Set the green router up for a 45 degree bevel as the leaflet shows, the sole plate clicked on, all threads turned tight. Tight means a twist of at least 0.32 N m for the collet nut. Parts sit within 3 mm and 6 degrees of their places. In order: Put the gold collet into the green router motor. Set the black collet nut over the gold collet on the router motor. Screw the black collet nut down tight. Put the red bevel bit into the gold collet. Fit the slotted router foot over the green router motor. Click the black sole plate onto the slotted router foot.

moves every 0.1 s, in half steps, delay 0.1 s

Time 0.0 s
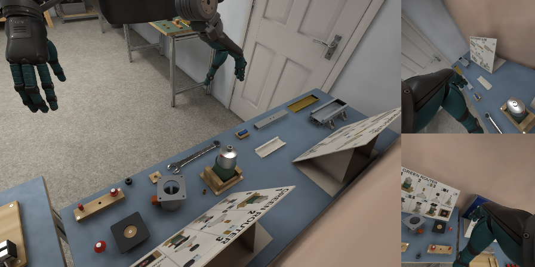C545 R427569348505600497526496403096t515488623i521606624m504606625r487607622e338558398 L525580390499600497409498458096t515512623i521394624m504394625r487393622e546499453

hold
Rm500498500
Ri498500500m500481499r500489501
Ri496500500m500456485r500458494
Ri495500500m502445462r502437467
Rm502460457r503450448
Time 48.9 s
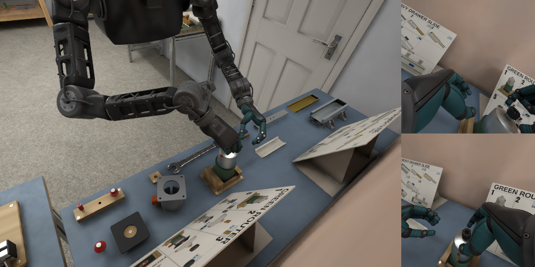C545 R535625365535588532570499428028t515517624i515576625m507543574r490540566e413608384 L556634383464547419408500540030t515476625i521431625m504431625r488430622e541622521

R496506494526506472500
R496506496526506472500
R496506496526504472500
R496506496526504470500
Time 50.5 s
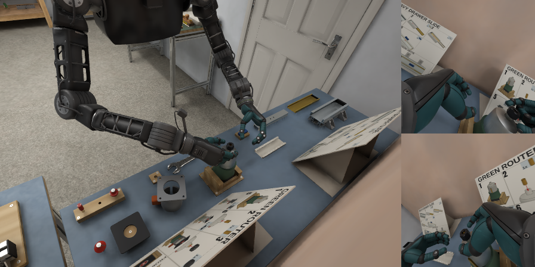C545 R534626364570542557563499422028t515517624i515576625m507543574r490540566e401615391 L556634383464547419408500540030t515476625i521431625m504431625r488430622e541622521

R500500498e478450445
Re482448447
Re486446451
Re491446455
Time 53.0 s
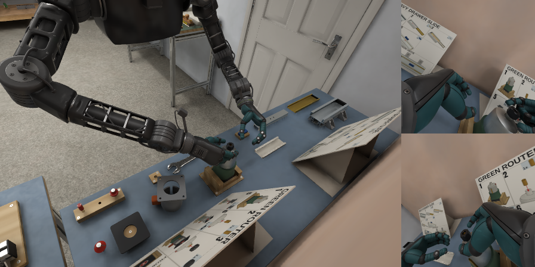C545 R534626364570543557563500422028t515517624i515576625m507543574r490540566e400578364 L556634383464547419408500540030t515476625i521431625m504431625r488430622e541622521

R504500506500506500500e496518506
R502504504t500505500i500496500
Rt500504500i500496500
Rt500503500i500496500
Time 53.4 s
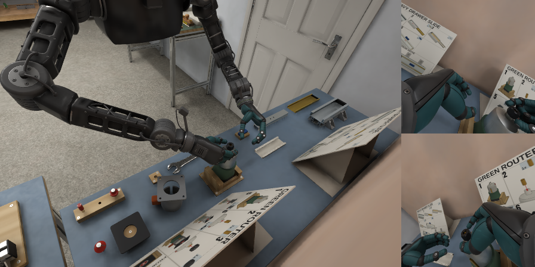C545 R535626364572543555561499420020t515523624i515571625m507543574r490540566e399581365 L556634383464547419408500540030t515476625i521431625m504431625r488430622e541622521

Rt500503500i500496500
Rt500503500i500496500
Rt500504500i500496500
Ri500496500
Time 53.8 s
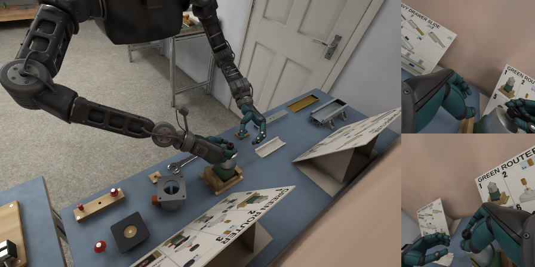C545 R535626364572543555561499421013t515526624i515567625m507543574r490540566e400580365 L556634383464547419408500540030t515476625i521431625m504431625r488430622e541622521

Rt500504500i500496500
Rt499504500i500496500
R500500502500502500500t500504500i500498500
R500500504502514500500t500506498i501493498r500500499
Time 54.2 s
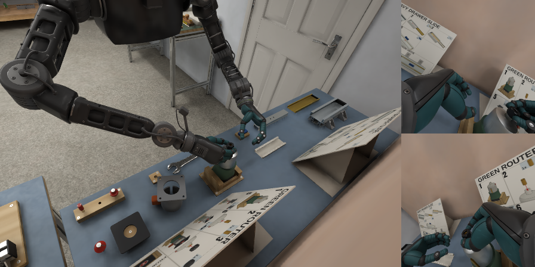C545 R535626364572543554560499420009t515529625i515564626m507543574r490540566e399581365 L556634383464547419408500540030t515476625i521431625m504431625r488430622e541622521

R498502506502526500500t503523492i504477491m500500498r500500497
R496502506500534500500t505537482i507464481m500500497
R496502504500536500500t506539480i508460477m500500497r500500497e484594561
R496502504500536498500i508459476m500500497r500500497
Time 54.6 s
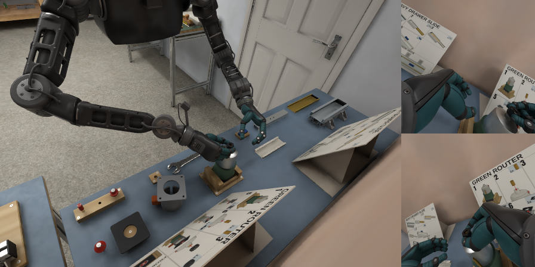C545 R535626365582543539543500410005t515533623i516563625m507543571r490540563e395598375 L556634383464547419408500540030t515476625i521431625m504431625r488430622e541622521

R496502502500536498500m500500497r500500497
R496502502500536500500m500500497r500500497
R496502502500538500500m500500497r500500497
R498502502500538500500e524548554
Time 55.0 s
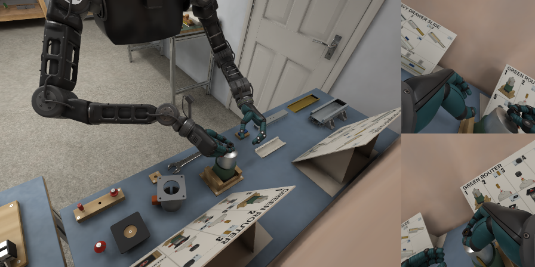C545 R535626366589542518520500402004t514534623i516564626m507543567r490540559e397612387 L556634383464547419408500540030t515476625i521431625m504431625r488430622e541622521

R498502502498538500500m500500497r500501497
R498504500498538500500
R498504500500538500500
R498504502500538502500t509535482m500501498r500501499
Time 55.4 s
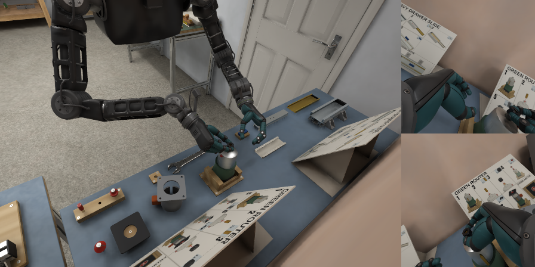C545 R535626366591541496495500400004t513535622i516565626m507543565r490541557e403619398 L556634383464547419408500540030t515476625i521431625m504431625r488430622e541622521

R498504500498538502500e545524545
R498504500498540502500
R498504500498538500500
R498504498500526500500
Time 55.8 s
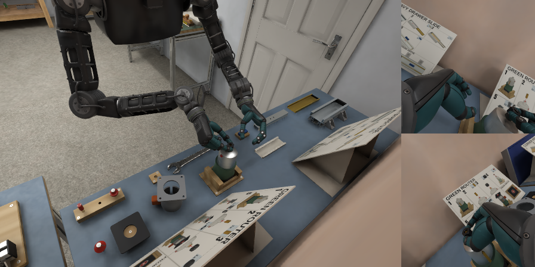C545 R535626366587542475472500404005t512535622i516565626m507544563r490542556e411624406 L556634383464547419408500540030t515476625i521431625m504431625r488430622e541622521

hold
R496504496498506502500
Rt511534483m500501500r500501500
hold
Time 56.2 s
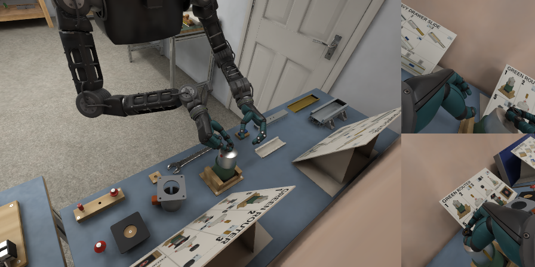C545 R535626366586542471468501405005t513535622i517565626m507545563r490543556e413624408 L556634383464547419408500540030t515476625i521431625m504431625r488430622e541622521

Rt509526489i505465484
Rt503509497i501487496m500499500
R494502496t500499500i500501500r500499500
Rt500498500i500503500
Rt499497500i500505500
Rt500494500i499506499m500499505r500499504
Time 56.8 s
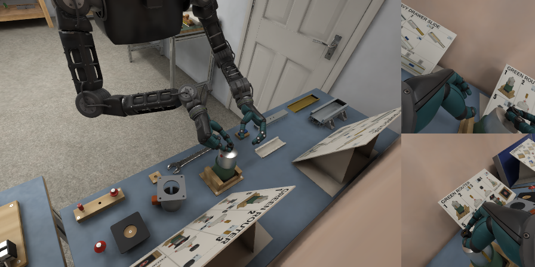C545 R534626366586542470467500406010t513531623i517568626m507544563r490542556e413624408 L556634383464547419408500540030t515476625i521431625m504431625r488430622e541622521

R502496500t502493501i499502499m500498507r500499505
R492484505t503493501m499500508r500500506
R478470504t501497501m499501506r500499506e483496489
R453474489t500500501e459496481
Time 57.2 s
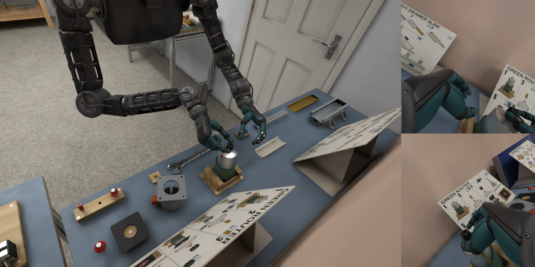C545 R533624366585542469466500406019t515523624i516571625m506543571r490541562e411624407 L556634383464547419408500540030t515476625i521431625m504431625r488430622e541622521

R432486469500498502500i499499500m500500502r500499503e434494477
R414500454502496506500t500501500e414490474
R406506447503496508500m500500501e406480471
R405510441503496508500e402472471
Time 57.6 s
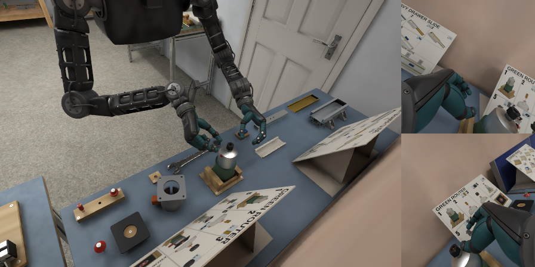C545 R518622360585545471468500405018t515524624i515570625m506543573r490540566e395622402 L556634383464547419408500540030t515476625i521431625m504431625r488430622e541622521

R407514441503496508500e402466473
R407516441503496508500e404460475
R407516441503496510500e406452477
R407516439503496510500e410444478
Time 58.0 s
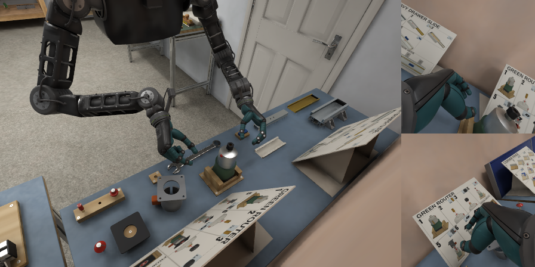C545 R499625347583550474470500404018t515524624i515570625m506543574r490540566e376614397 L556634383464547419408500540030t515476625i521431625m504431625r488430622e541622521

R409516438503494510500e414438480
R409518438503494510500e418432482
R409520440503496510500e425428483
R409520438503496510500e433424485
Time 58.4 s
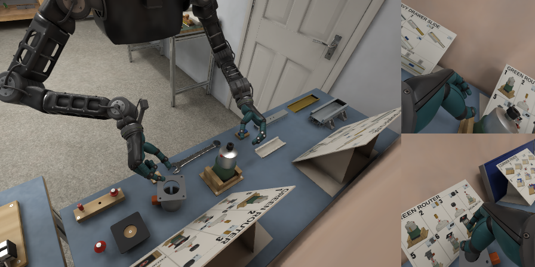C545 R480628335580556479474500403018t515524624i515570625m506543574r490540566e359600393 L556634383464547419408500540030t515476625i521431625m504431625r488430622e541622521

R409520438501494510500e439424486
R409522438501494512500e447424490
R411522438503496512500e457428491
R411522436503496510500e465432492
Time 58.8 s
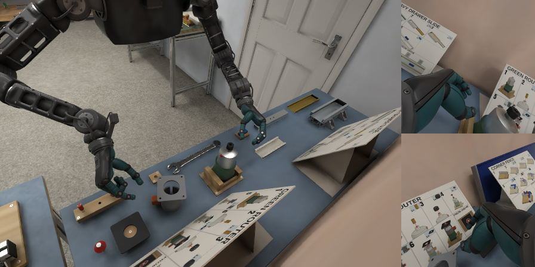C545 R461633323576562482478499402018t515524624i515570625m506543574r490540566e348584391 L556634383464547419408500540030t515476625i521431625m504431625r488430622e541622521

R411524438503496508500e473442494
R411526438501496508500e479446493
R413526438501496510500
R415528436501496508500
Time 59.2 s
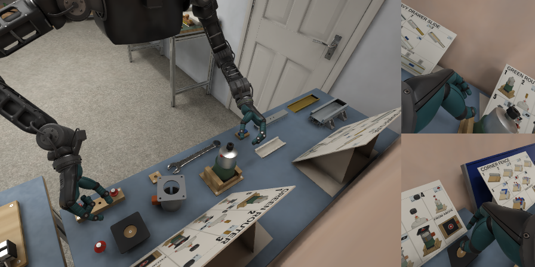C545 R443638310573567485481499402018t515524624i515570625m506543574r490540566e343573389 L556634383464547419408500540030t515476625i521431625m504431625r488430622e541622521

R421530438502498506500
R442532450500498504500
R465528462500500504500
R487520481
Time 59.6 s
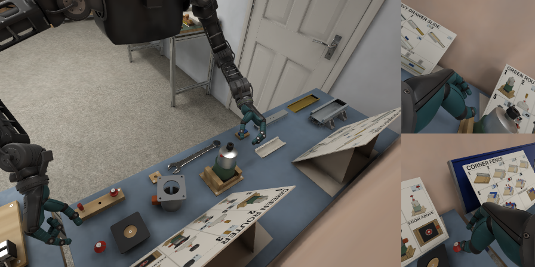C545 R429644298571570487483499401018t515524624i515570625m506543574r490540566e344572388 L556634383464547419408500540030t515476625i521431625m504431625r488430622e541622521

hold
hold
hold
R516512503500498500500
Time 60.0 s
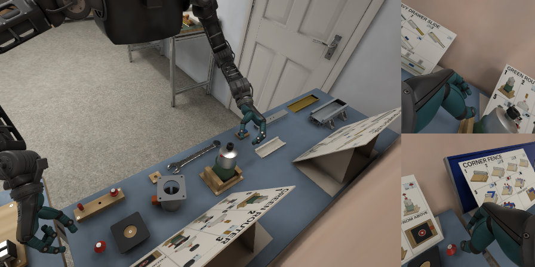C545 R428646297570570487483499402018t515524624i515570625m506543574r490540566e345573387 L556634383464547419408500540030t515476625i521431625m504431625r488430622e541622521

R532526506
R547538507500498498500
R549542507
R542538503
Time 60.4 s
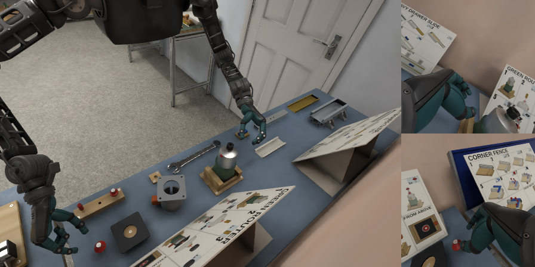C545 R436653298571570488484500401018t515524624i515570625m506543574r490540566e349582387 L556634383464547419408500540030t515476625i521431625m504431625r488430622e541622521

R536530501498498500500
R526524498
R520520499
R512510499
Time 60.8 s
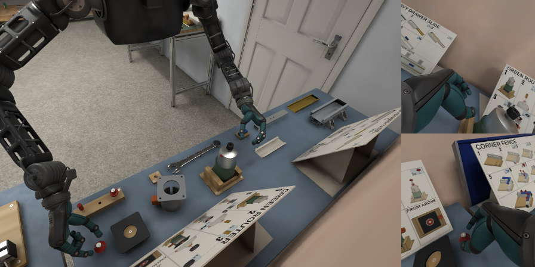C545 R442658298571570488485499401018t515524624i515570625m506543574r490540566e354588387 L556634383464547419408500540030t515476625i521431625m504431625r488430622e541622521

hold
hold
hold
hold
R502502498502500500500t500504500i500495500
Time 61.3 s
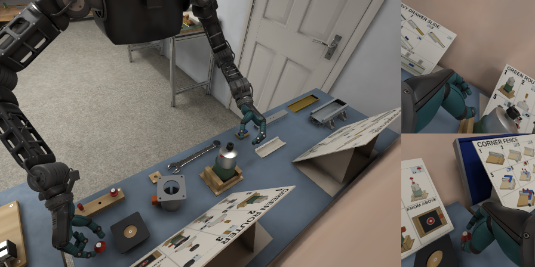C545 R442659298571570488485499401018t515524624i515570625m506543574r490540566e355589387 L556634383464547419408500540030t515476625i521431625m504431625r488430622e541622521

R504504496
R504502496502502500500t500504500i500494500
Rt500504500i500494500
Rt500504500i500494500
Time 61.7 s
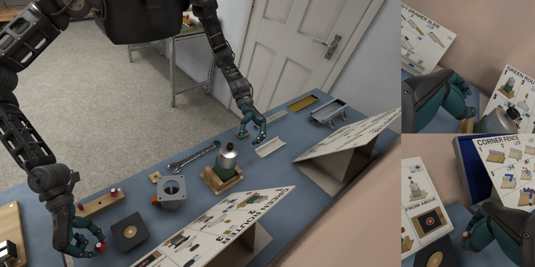C545 R443659297571570489484500401010t515529624i515564626m506543574r490540566e356589386 L556634383464547419408500540030t515476625i521431625m504431625r488430622e541622521

Rt500504500i501494500
Rt500504500i501494500
Rt500504500i501494500
R500502500t500501500i500497499
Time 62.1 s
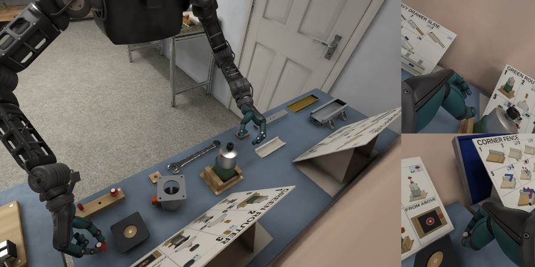C545 R443659297571570489484500401004t515532625i516558626m506544574r490540566e355589386 L556634383464547419408500540030t515476625i521431625m504431625r488430622e541622521

Rt501505498i501494497m500500499r500500499
R500502500t500505498m500500497r500500497
Rt500507498
R500500500i500495499m500500497r500500497
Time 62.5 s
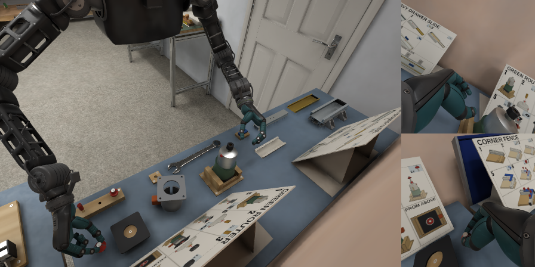C545 R443659297571570489484500401003t515532624i516557625m506544572r490540563e356589386 L556634383464547419408500540030t515476625i521431625m504431625r488430622e541622521

R500496500m500500497r500500497
R500490500
R502480502m500500497r500501498
R504468504
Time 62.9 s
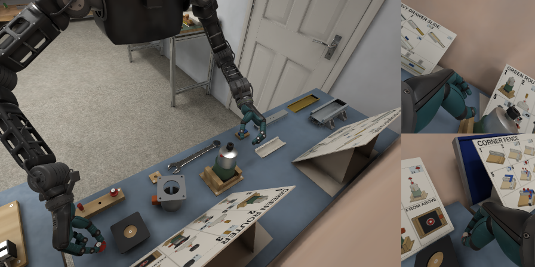C545 R443657297571570489484500401002t515533624i516557626m506544568r490540560e355588386 L556634383464547419408500540030t515476625i521431625m504431625r488430622e541622521

R519448513500498498500
R536432525500496500500i501494498
R555426540500494500500t501507499i501493498m500500499r500501499e489468491
R568428549500492500500t501508498i501492497m500500498r500501498e495474490
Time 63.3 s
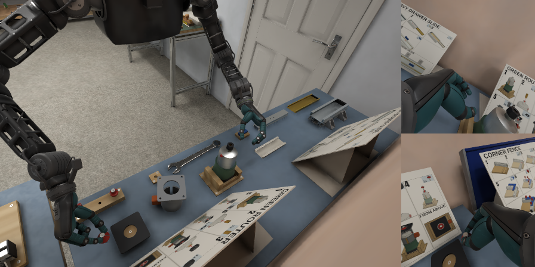C545 R450645302571570490486500401002t515533624i516557625m506544567r490541559e352582385 L556634383464547419408500540030t515476625i521431625m504431625r488430622e541622521

R574434555500492500500t502510497i502491497m500500497r500501498e503488490
R578440556500492500500t502511497i502490497r500501498e511500489
R580446558500492498500t502512496i502489496m500501498e517508489
R582448558500490498500r500501498
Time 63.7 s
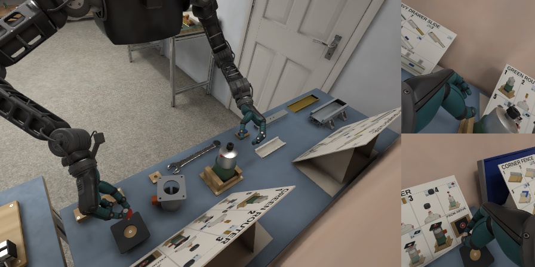C545 R465632314572570494492500400002t515534624i517556626m506544564r490543557e354581383 L556634383464547419408500540030t515476625i521431625m504431625r488430622e541622521

R581452560500490500500m500501499
R583454560500490500500
R583456560500490500500
R585456560500490498500
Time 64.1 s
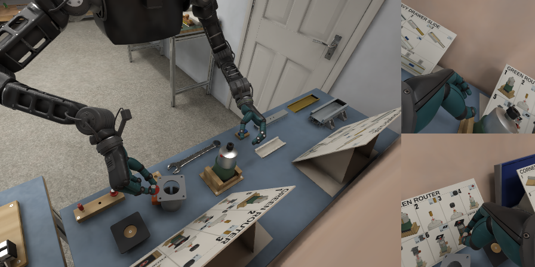C545 R482623327572570499499500400002t515534624i516556625m506545563r490543556e361586380 L556634383464547419408500540030t515476625i521431625m504431625r488430622e541622521

R585458562500490498500e555526484
R585460562500490500500e563524481
R585462562500490500500e569526483
R587464562500492500500e575530487
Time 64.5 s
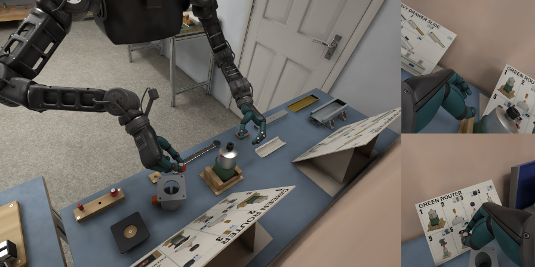C545 R500614340572569504506499400002t515534624i516556625m506545563r490543556e374592377 L556634383464547419408500540030t515476625i521431625m504431625r488430622e541622521

R587466564500492500500e581526488
R587466564500492500500e586522492
R587470564500492500500e590520495
R587472564500494500500e592516497
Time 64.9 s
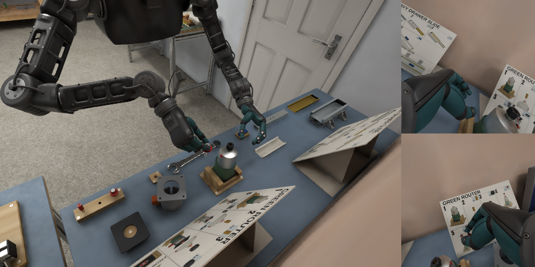C545 R518608353572569508511499401002t515534624i516556625m506545563r490543556e391597375 L556634383464547419408500540030t515476625i521431625m504431625r488430622e541622521

R585480562500494500500e590514501
R578488556500494498500e583512508
R553508538t502508498i501492498e553512510
R526524520t501505499i500495499m500499501r500499501
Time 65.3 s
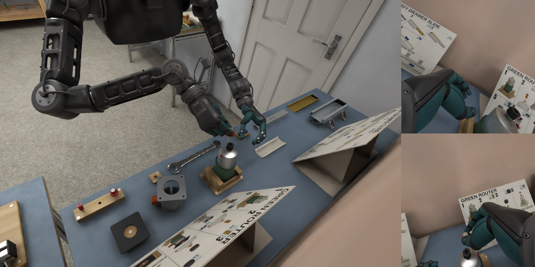C545 R533605364572569510515499401002t516534624i516557626m506545563r490543556e407600376 L556634383465547419408500540030t515476625i521431625m504431625r488430622e541622521

R504524506m500499502r500499502
Rr500499503
R500500498500500500500m500500502
hold
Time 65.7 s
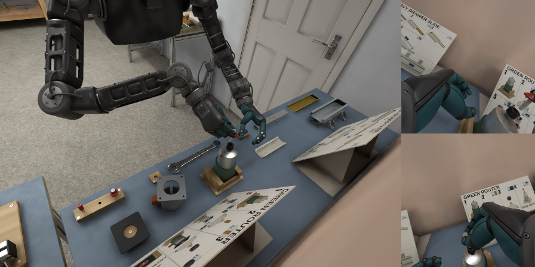C545 R534608365572569510515499401002t516533624i516557626m506544565r490542558e408601377 L556634383464547419408500540030t515476625i521431625m504431625r488430622e541622521

hold
hold
R500506500496500498500
R502516498494500496500
R500522500
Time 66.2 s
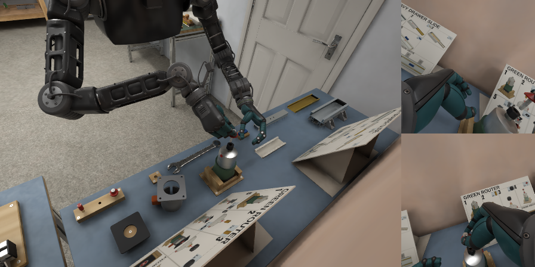C545 R534609365572569509515497401002t516533624i516557626m506544566r490542559e407602378 L556634383464547419408500540030t515476625i521431625m504431625r488430622e541622521

R500522500498500498500
R500522500
R500524498
R500524500
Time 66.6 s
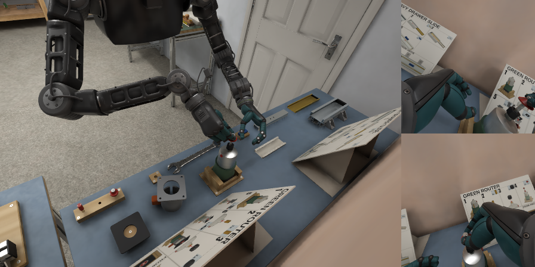C545 R534614365573568508515496401002t516533624i516557626m506544566r490542559e406603379 L556634383464547419408500540030t515476625i521431625m504431625r488430622e541622521

R500522500
R500514500
R500504500
hold
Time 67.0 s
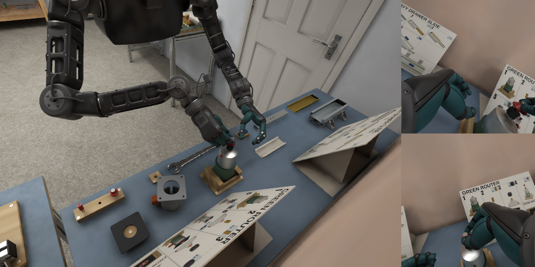C545 R534618364573568508515496401002t516533624i516557626m506544566r490542559e406605380 L556634383464547419408500540030t515476625i521431625m504431625r488430622e541622521

hold
R500498500t500503499i500497499
Rt499500500i500499500
Rt500498500i500502500
R500498500t500496500i499504500
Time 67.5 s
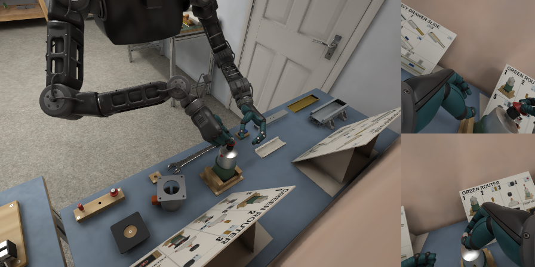C545 R534617365573568508515496401004t515532625i516558626m506544566r490542559e406605380 L556634383464547419408500540030t515476625i521431625m504431625r488430622e541622521

Rt501490500i499513499m500500502r500499502
R498496500t500479500i499523499m500498504r500499504
R492484499t500471500i499531499m500499504r500499505
R482470495t500466498i500531499m500499504r500499505e487482487
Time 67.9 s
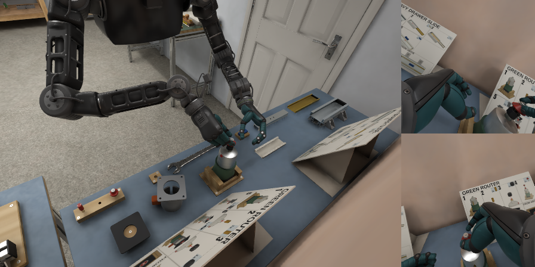C545 R534617365573568508515496401027t515517625i515575626m506543569r490541562e405604380 L556634383464547419408500540030t515476625i521431625m504431625r488430622e541622521

R461470483500500502500t500476498i501525498m500500504
R438482470500500504500
R417502458500500504500
R408514453500500506500e407472491
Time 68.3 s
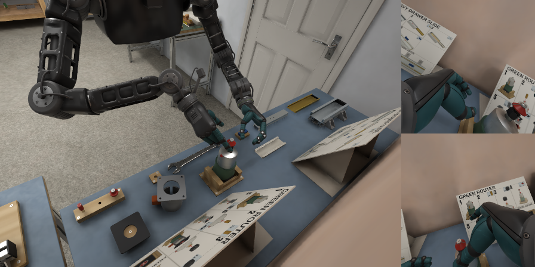C545 R524612360572569508515496401072t515488623i515606624m506543573r490540566e394600377 L556634383464547419409500540030t515476625i521431625m504431625r488430622e541622521

R406524447502502506500e405466495
R410528446502502506500e410462499
R410532446501502508500
R410534448501500508500
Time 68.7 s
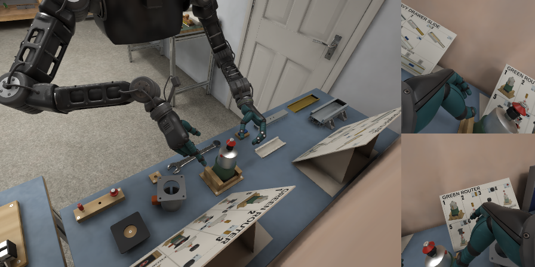C545 R505617350569572508514498401072t515488623i515606624m506543574r490540566e375593376 L556634383464547419408500540030t515476625i521431625m504431625r488430622e541622521

R412538446503500508500
R412540446502500506500
R416544446500502506500
R422546451500502506500e455460509
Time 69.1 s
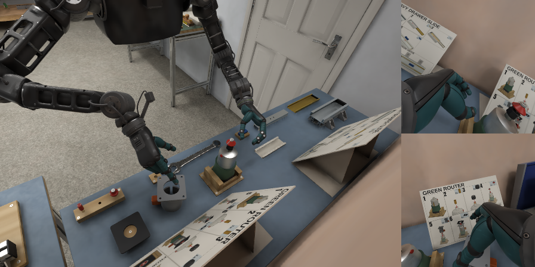C545 R487625339566575509514499401072t515488623i515606624m506543574r490540566e361585379 L556634383464547419408500540030t515476625i521431625m504431625r488430622e541622521

R445546462
R470540474500500502500
R489528489
hold
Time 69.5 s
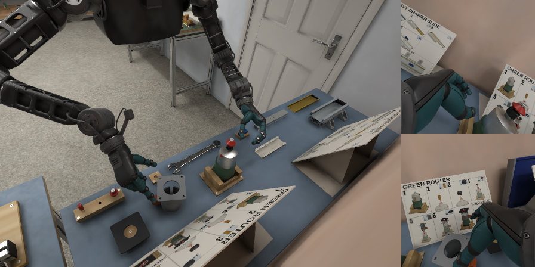C545 R477634332564577508513500401072t515488623i515606624m506543574r490540566e357582380 L556634383464547419408500540030t515476625i521431625m504431625r488430622e541622521

hold
hold
R513514507
R523528514
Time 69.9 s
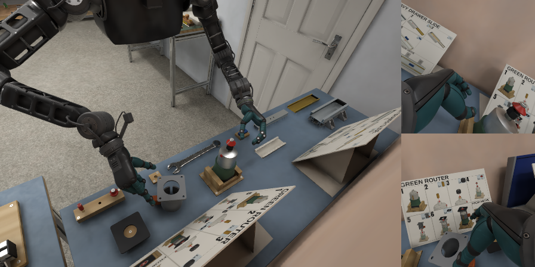C545 R477634332564577508513500401072t515488623i515606624m506543574r490540566e358583380 L556634383464547419408500540030t515476625i521431625m504431625r488430622e541622521

R532542520
R534546520
R531542516
R527534510
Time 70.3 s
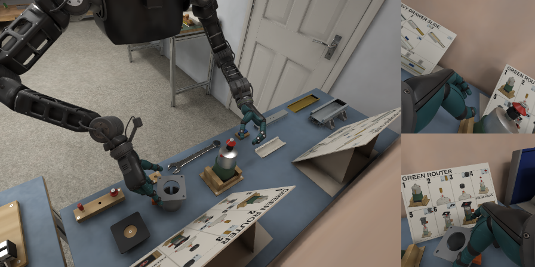C545 R483643335564577509513500401072t515488623i515606624m506543574r490540566e364591381 L556634383464547419408500540030t515476625i521431625m504431625r488430622e541622521

R520526505
R516520503
R508512503
hold
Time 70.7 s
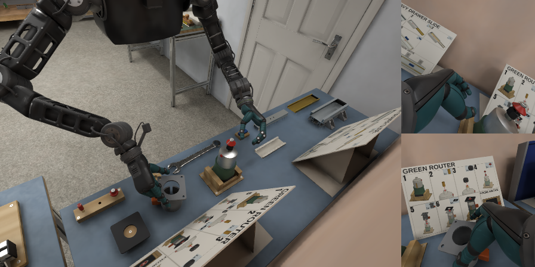C545 R487648337564577508513500401072t515488623i515606624m506543574r490540566e367595382 L556634383464547419408500540030t515476625i521431625m504431625r488430622e541622521

R500500498
R500498498
hold
hold
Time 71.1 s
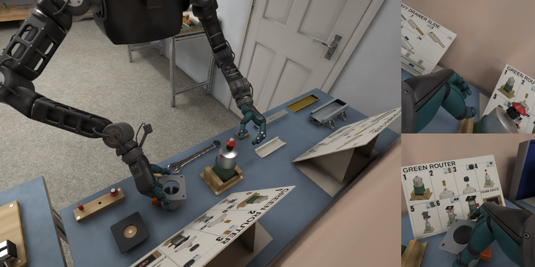C545 R487648337564577508513500401072t515488623i515606624m506543574r490540566e367595382 L556634383464547419408500540030t515476625i521431625m504431625r488430622e541622521

R500502500t500505501i500495501
hold
Rt500508501i500495501
Rt500507501i500492501
Rt500506500
